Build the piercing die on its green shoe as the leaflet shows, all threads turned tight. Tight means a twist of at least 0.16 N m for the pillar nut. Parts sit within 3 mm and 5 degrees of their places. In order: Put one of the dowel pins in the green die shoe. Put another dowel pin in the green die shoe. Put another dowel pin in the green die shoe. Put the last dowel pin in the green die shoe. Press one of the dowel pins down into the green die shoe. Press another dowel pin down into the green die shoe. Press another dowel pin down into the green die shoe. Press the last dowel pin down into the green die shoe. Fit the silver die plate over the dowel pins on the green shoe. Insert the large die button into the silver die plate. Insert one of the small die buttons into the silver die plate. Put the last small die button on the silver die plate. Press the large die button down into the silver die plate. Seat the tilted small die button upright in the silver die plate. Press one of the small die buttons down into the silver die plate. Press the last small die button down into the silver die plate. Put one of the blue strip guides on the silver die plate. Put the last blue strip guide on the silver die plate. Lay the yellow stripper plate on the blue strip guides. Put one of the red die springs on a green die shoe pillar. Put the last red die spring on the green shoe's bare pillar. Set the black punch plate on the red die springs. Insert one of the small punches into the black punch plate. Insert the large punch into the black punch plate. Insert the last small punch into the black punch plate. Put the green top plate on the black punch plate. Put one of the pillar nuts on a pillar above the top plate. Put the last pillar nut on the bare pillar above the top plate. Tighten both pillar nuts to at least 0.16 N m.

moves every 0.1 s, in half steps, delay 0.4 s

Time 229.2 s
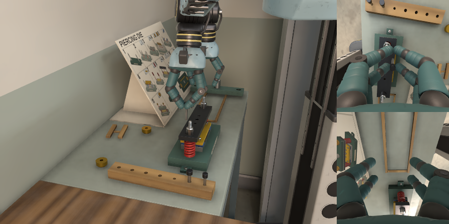C523 R524586508500600500596500472057t518463631i519536631m481536630r481463631e533515582 L505575430496598479402499519000t519508629i519493629m481488630r481512630e523493371

hold
hold
hold
L500500500498500500500
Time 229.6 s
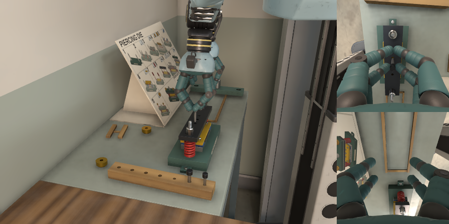C523 R524586508500600500596500472057t518463631i519536631m481536630r481463631e533515582 L510579436494598480404500528000t519508629i519493629m481488630r481512630e519496376

L500504500
L500506500
L502508500
L502506500
R502498500
L502502500
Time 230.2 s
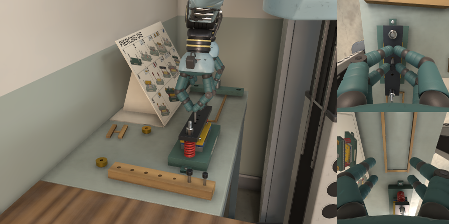C523 R524586508500600500596500472057t518463631i519536631m481536630r481463631e533515582 L510579436494598480404500528000t519508629i519493629m481488630r481512630e519497376

hold
hold
hold
L502514500
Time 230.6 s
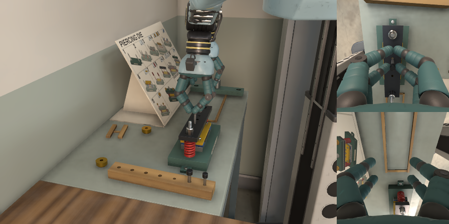C523 R524586508500600500596500472057t518463631i519536631m481536630r481463631e533515582 L510580436494598480404500528000t519508629i519493629m481488630r481512630e519497376

L502530500
L504540499
L504538499
L502526500
hold
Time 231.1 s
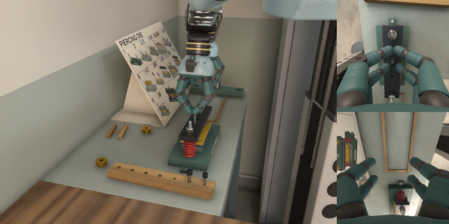C523 R524586508500600500596500472057t518463631i519536631m481536630r481463631e533515582 L510582436494598480404500528000t519508629i519493629m481488630r481512630e519498377

hold
hold
hold
Lt500501500i500499500m500505498r500495498
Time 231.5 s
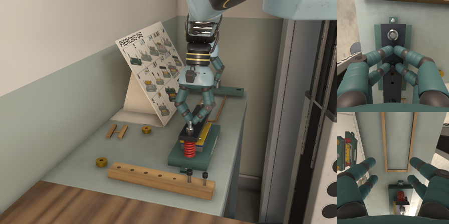C523 R524586508500600500596500472057t518463631i519536631m481536630r481463631e533515582 L510588436494598480404500528000t519508629i519493629m481488630r481512630e518501378

Lt500505501i500495501m500500499r500500499
Lt500510502i500489503m500495501r500506501
Lt500510502i500488503m500493501r500507501
Lm500493501r500507501
Lt500503500i500496500m500496500r500504500
hold
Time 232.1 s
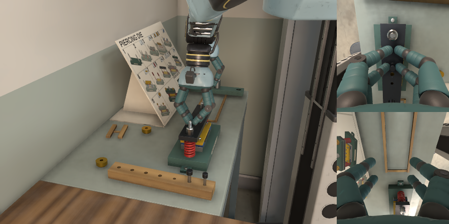C523 R524586508500600500596500472057t518463631i519536631m481536630r481463631e533515582 L510588436494598480404500528005t519511630i519491629m481487630r481513630e518501378

hold
L504482497500498500500
L503452493500494500500
L499432470500484500500
L495428430500472500500
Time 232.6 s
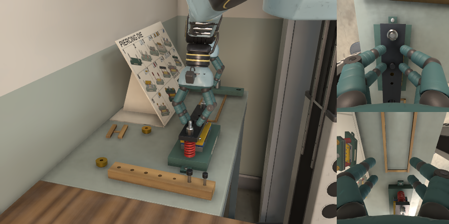C523 R524586508500600500596500472057t518463631i519536631m481536630r481463631e533515582 L510588436494598480404500528023t519520631i519481631m481480631r481520631e518501378

L493454388500462500500e579462411
L492494361500456500500
L493536353500452500500
L492566356500452500500
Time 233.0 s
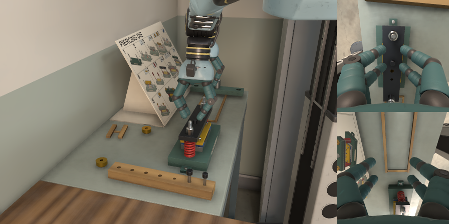C523 R524586508500600500596500472057t518463631i519536631m481536630r481463631e533515582 L510582434495598480403500525023t519520631i519481631m481480631r481520631e520498375

L492582372498456500500
L493592394498462500500
L496588426498472500500
L500578460
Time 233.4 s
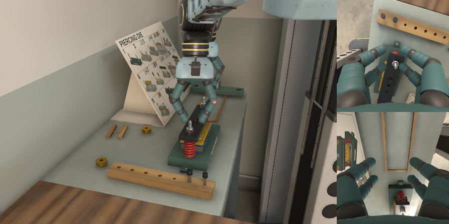C523 R524586508500600500596500472057t518463631i519536631m481536630r481463631e533515582 L509578415500598480400500502023t519520631i519481631m481480631r481520631e534494360

L501556484
hold
hold
hold
